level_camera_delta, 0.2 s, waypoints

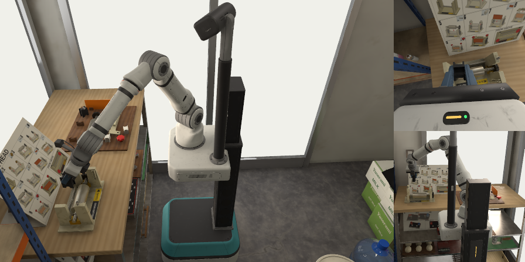R -494 872 808, -58 81 2, 5 1 100, 24. Base. Camera 1099, 0 62 78, 100 -1 0

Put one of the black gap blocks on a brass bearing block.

R505512450502489498476 B500500500
